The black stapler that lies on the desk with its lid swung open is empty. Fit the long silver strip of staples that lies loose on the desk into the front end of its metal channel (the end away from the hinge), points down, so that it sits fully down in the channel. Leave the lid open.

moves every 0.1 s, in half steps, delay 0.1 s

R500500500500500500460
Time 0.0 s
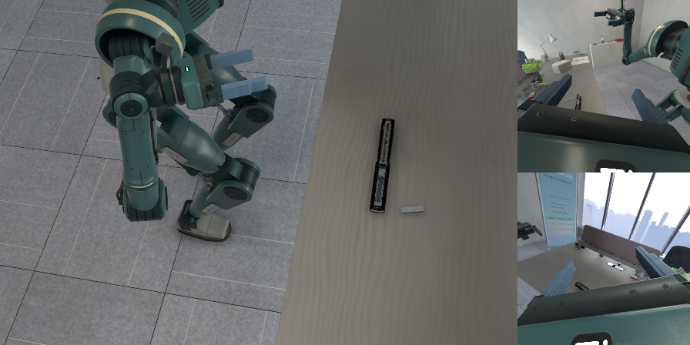C559 R481704425597507523523459412110e415773405 L526737524457507410415531543110e501777611

R510506499501502502460
R526518497500502506460
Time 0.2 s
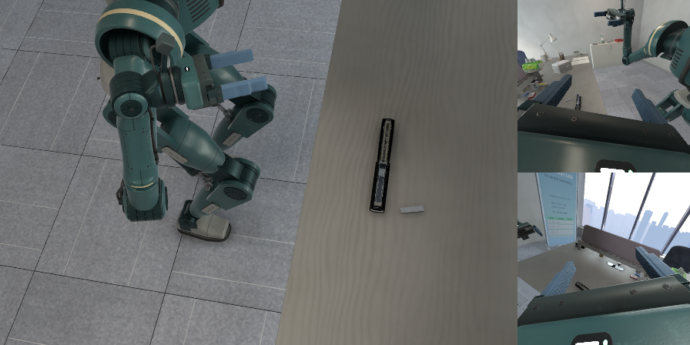C559 R482704425597507522523459412105e415773405 L526737524457507410415531543110e501777611

R546534496499506513460
R564552493499510521460
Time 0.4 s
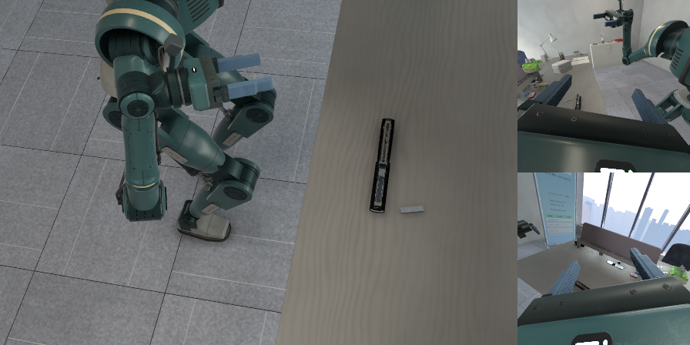C559 R485706424597510521524460412087e415773405 L526737524457507410415531543110e501777611

R578572491500512529468
R586590489501516535500
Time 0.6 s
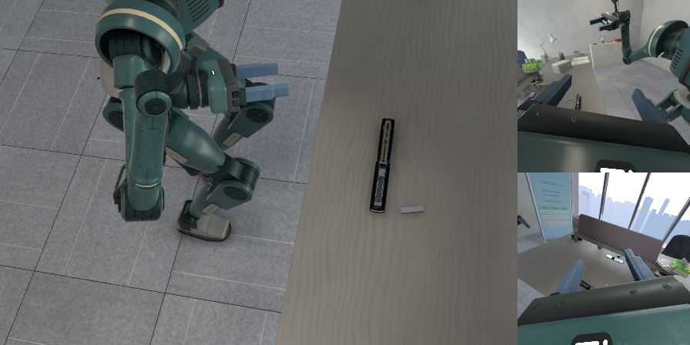C559 R493713424597519517524461411069e413772404 L526737524457507410415531543110e501777611

R586602489502518539500
R582606490505518540500
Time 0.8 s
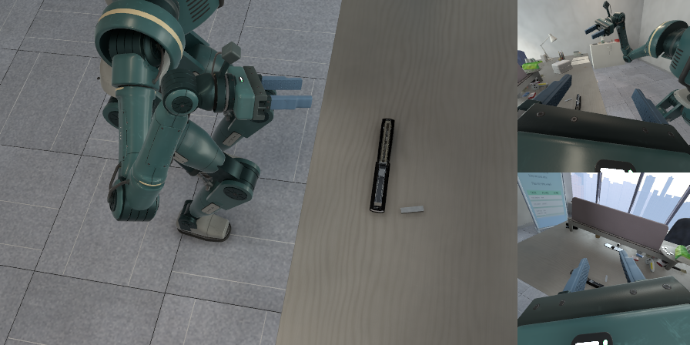C559 R503723423594533512523465409051e411768402 L526737524457507410415531543110e501777611

R568594492503516534500
R552578492503514528500
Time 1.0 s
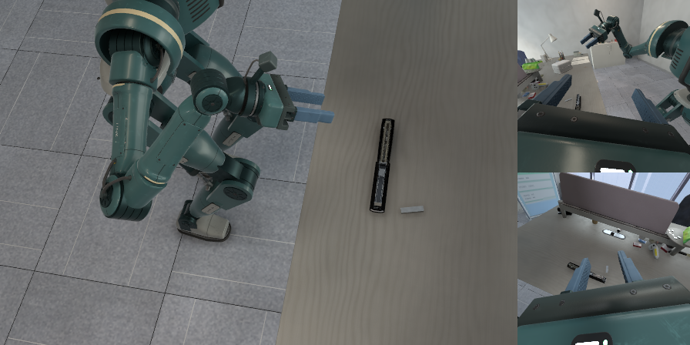C559 R511735422589546507522470407051e409761400 L526737524457507410415531543110e501777611

R539566492504512524500e515454488
R538566488506512523500e552512501
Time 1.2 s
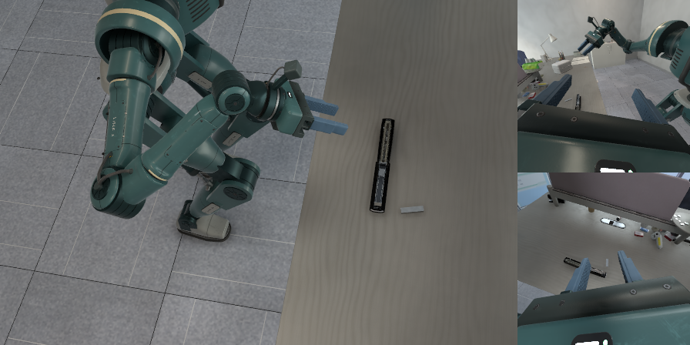C559 R516743421584555503521473406051e409751397 L526737524457507410415531543110e501777611

R551582488509514527500e582546511
R562602492511518534500e596548518
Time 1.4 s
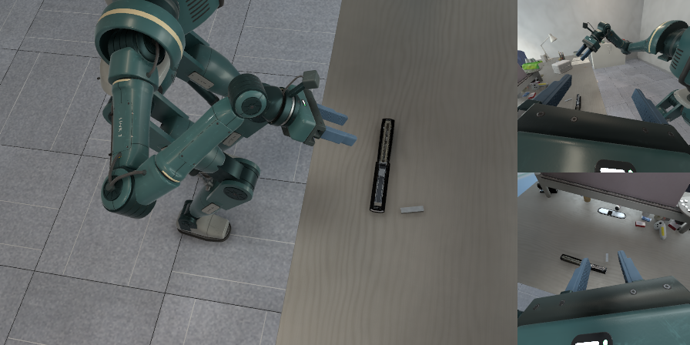C559 R521750420579562501519477404051e414752397 L526737524457507410415531543110e501777611

R566614492512518536500
R564614491511516534500
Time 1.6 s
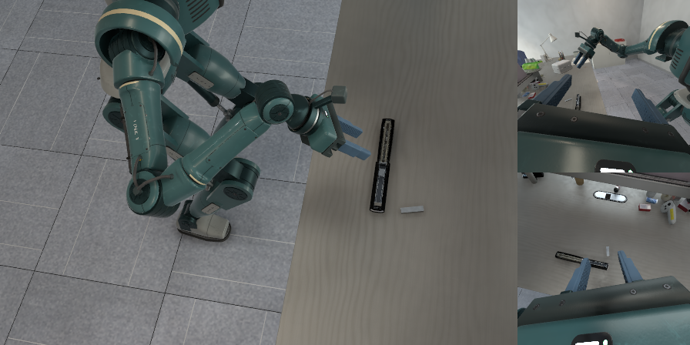C559 R526759419572570499516482403051e424758399 L526737524457507410415531543110e501777611

R559616490513516534500
R558612491513516532500
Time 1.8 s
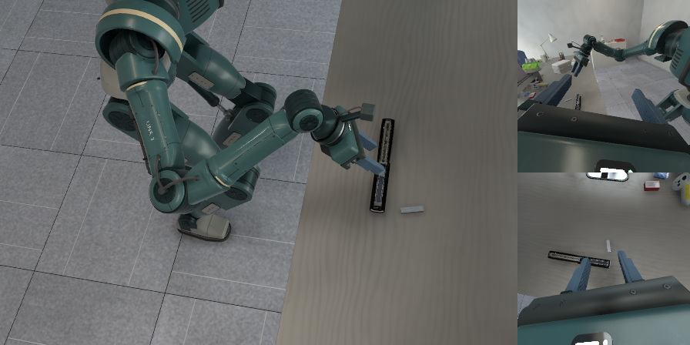C559 R535775419559580499512490401051e434762402 L526737524457507410415531543110e501777611

R550602495511514526500
R542586495509510518500
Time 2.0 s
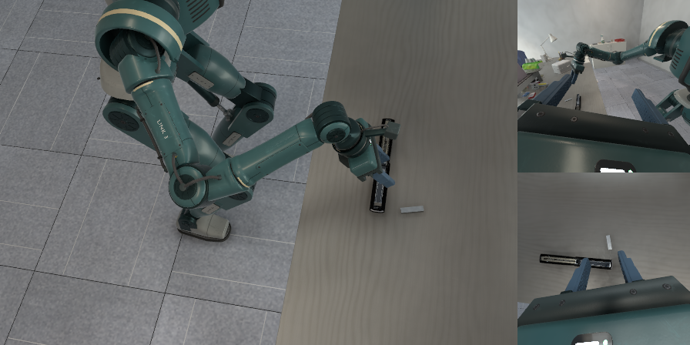C559 R541787418549587500507496400051e442766406 L526737524457507410415531543110e501777611

R532568496506506509500
R524552496503504503500
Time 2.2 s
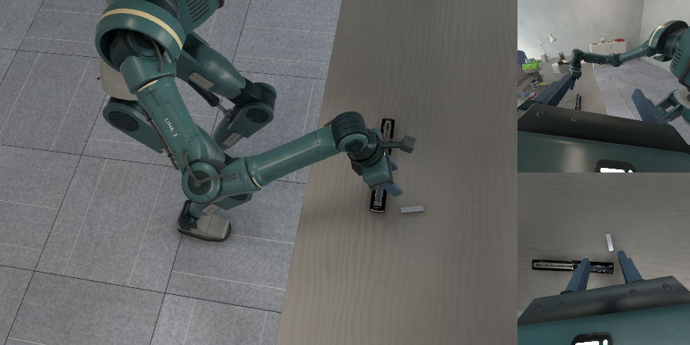C559 R544793418545589501505499400051e448768410 L526737524457507410415531543110e501777611

R516536498
R510522499
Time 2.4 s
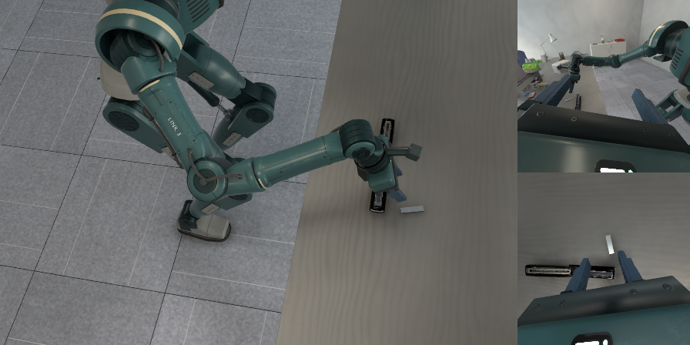C559 R547800418543590501503500400051e450769412 L526737524457507410415531543110e501777611

R504510499
R502504499
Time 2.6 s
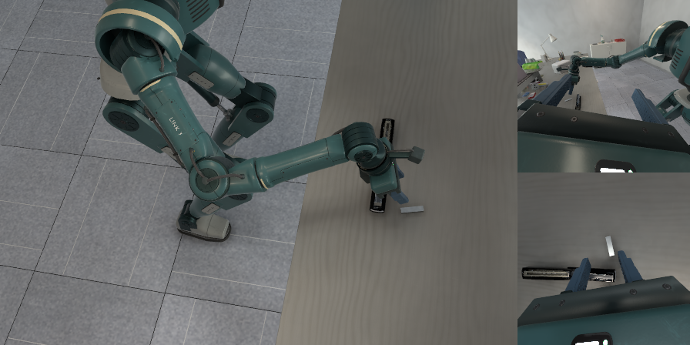C559 R548802418543590501503500400051e451770413 L526737524457507410415531543110e501777611

hold
hold
R507512496500500500477
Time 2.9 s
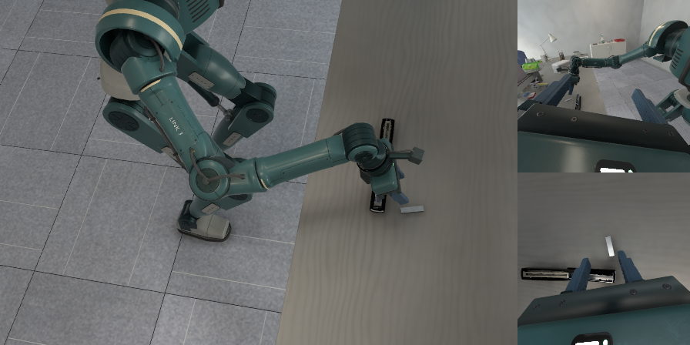C559 R548802417543590501503500400051e451770413 L526737524457507410415531543110e501777611

R516524491
R522534490500498500500
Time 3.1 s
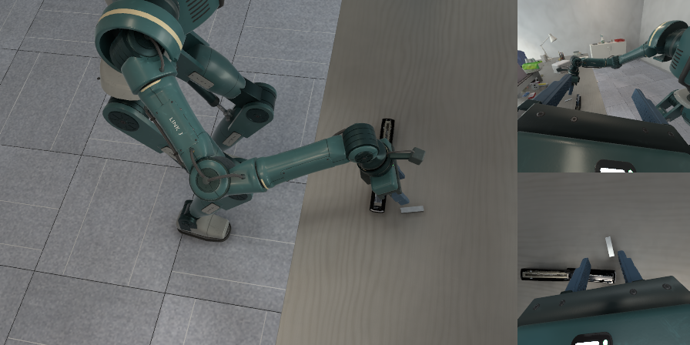C559 R549803417543590501503500400049e451770413 L526737524457507410415531543110e501777611

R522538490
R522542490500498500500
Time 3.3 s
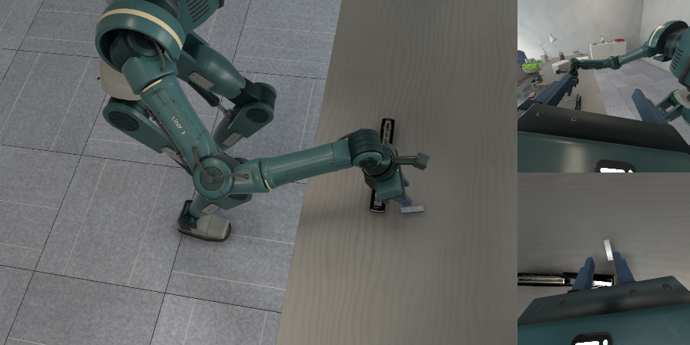C559 R551807416543590502503500400031e453771415 L526737524457507410415531543110e501777611

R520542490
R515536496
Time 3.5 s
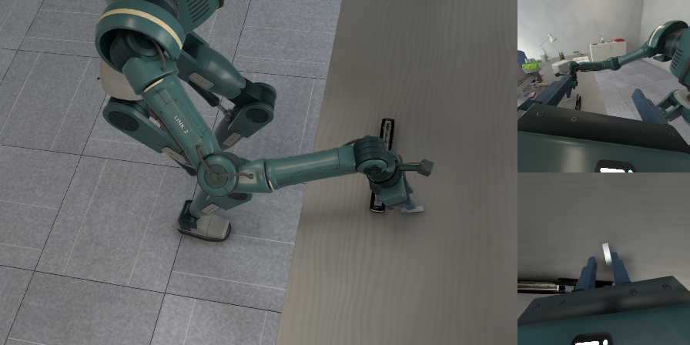C559 R553810415543590502504500400028e455772416 L526737524457507410415531543110e501777611

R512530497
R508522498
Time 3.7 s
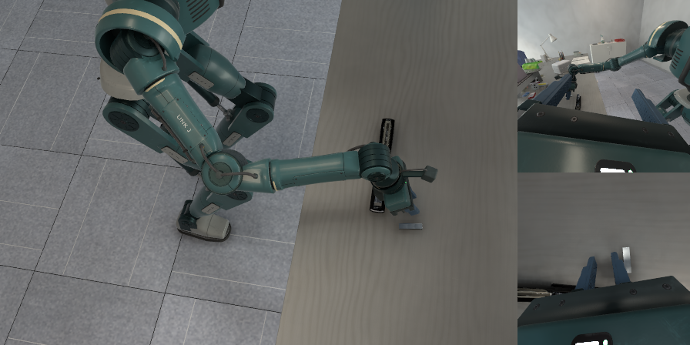C559 R555815414543590502504500400028e457772418 L526737524457507410415531543110e501777611

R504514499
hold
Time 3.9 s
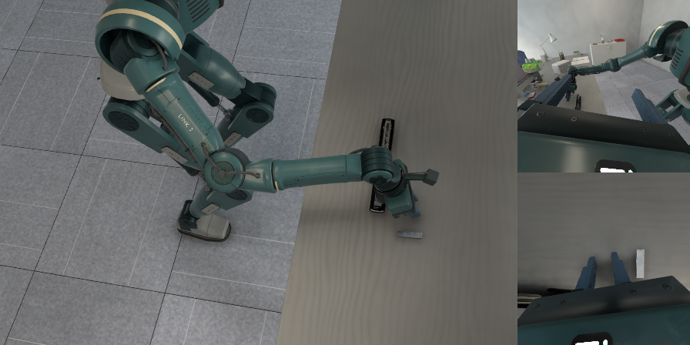C559 R556818414543590502504500400028e457773419 L526737524457507410415531543110e501777611

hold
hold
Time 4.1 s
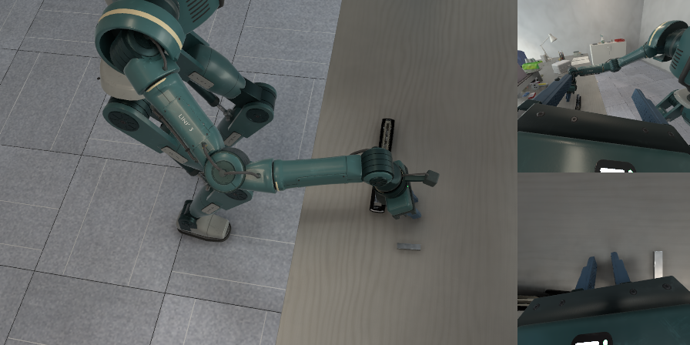C559 R556819414543590502504500400028e458773419 L526737524457507410415531543110e501777611

R498486494500502500523
R496470485500504500500
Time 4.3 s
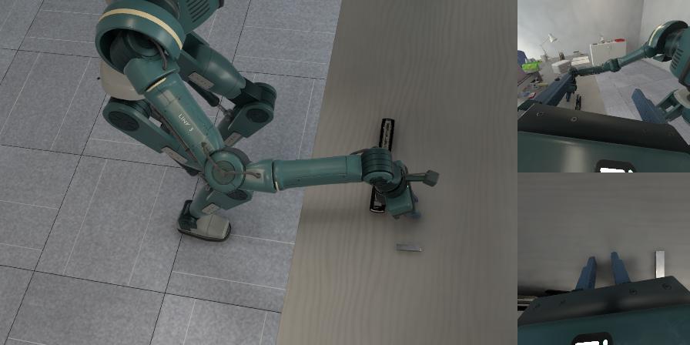C559 R557819414543590502504500400028e457773419 L526737524457507410415531543110e501777611

R488464464499510498500
R479468446500516500500
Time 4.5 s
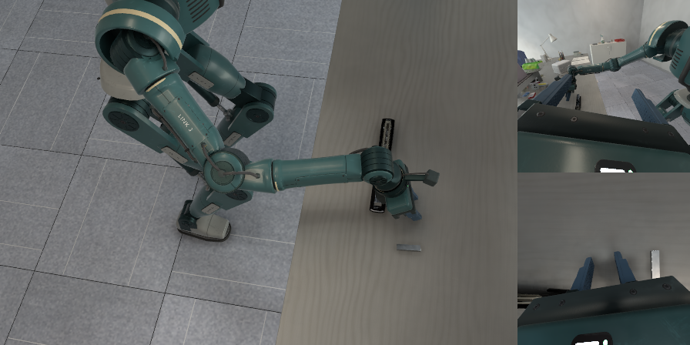C559 R556817413543590501503500400038e457772418 L526737524457507410415531543110e501777611

R474478434500518500500
R475484432500514500500
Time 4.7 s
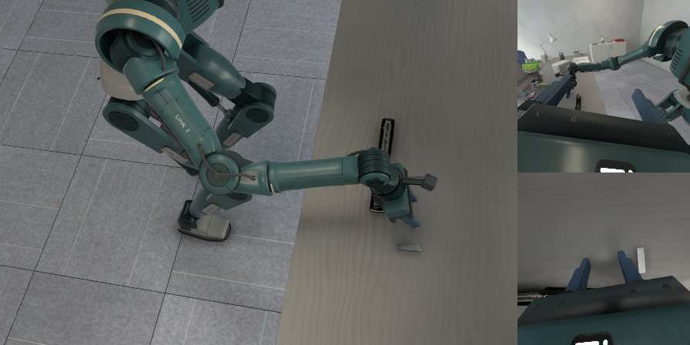C559 R555813409544590499499500400051e455770416 L526737524457507410415531543110e501777611

R478494440500510500500
R483496453500506500500
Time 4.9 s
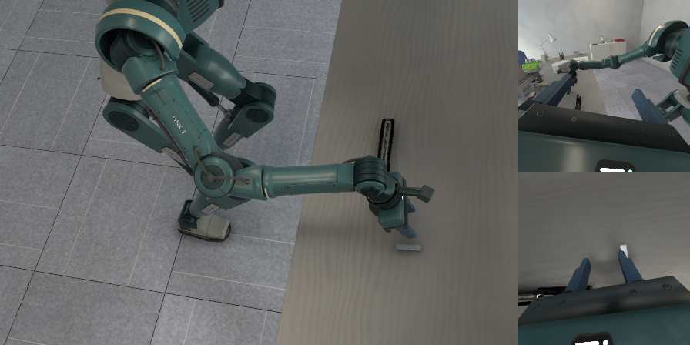C559 R551811400543590496491500400051e453769413 L526737524457507410415531543110e501777611

R489500468
R492500479500502500500
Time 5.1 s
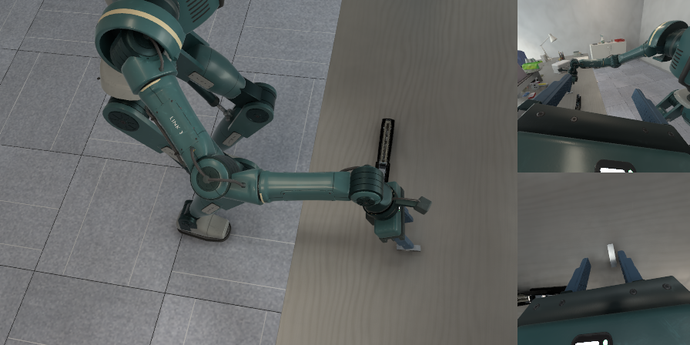C559 R550811395543590495489500401051e452768412 L526737524457507410415531543110e501777611

R495500489
hold
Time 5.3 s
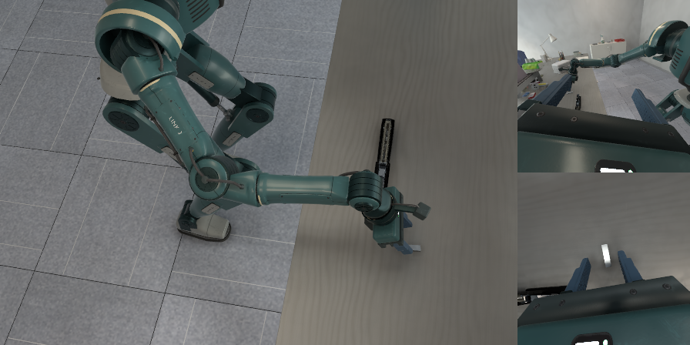C559 R548811392543590495488500401051e451768412 L526737524457507410415531543110e501777611

hold
R506508500500500500477
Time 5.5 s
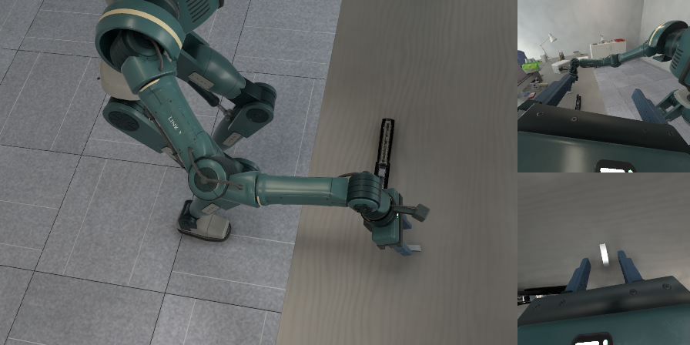C559 R548810391543590495488500401051e451768411 L526737524457507410415531543110e501777611

R510518499
R512528499
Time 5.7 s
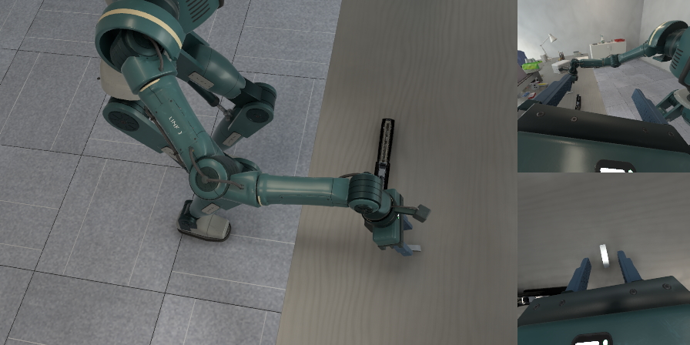C559 R549811391543590495488500401049e452768412 L526737524457507410415531543110e501777611

R512530499
R508526500
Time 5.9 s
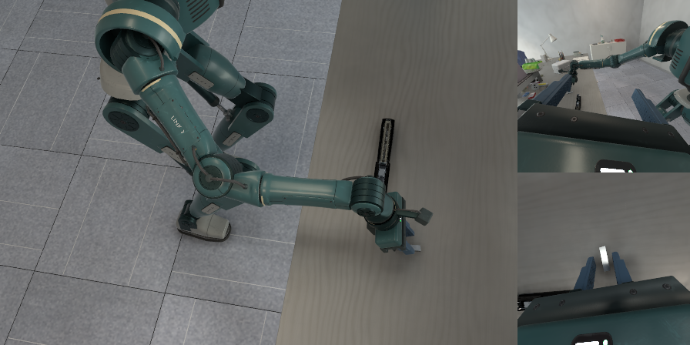C559 R550815391543590495488500401028e453768413 L526737524457507410415531543110e501777611

R506520500
R504514501
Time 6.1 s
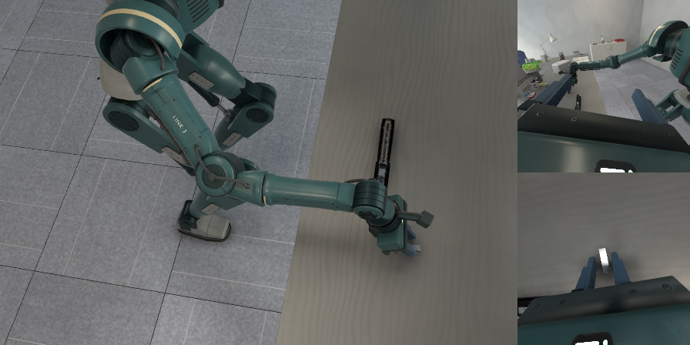C559 R551817391543590495488500401028e454769414 L526737524457507410415531543110e501777611

R504510499
hold
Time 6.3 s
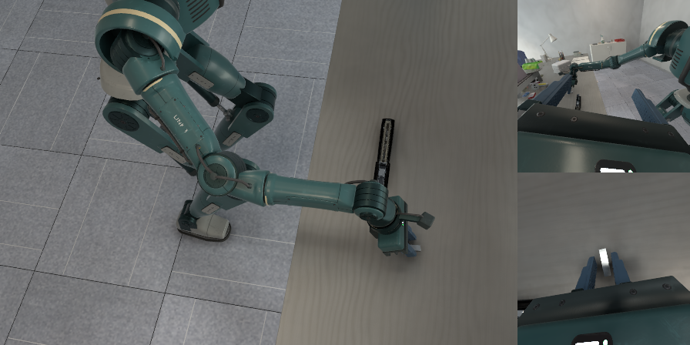C559 R552819391543590495488500401028e455769415 L526737524457507410415531543110e501777611

hold
hold
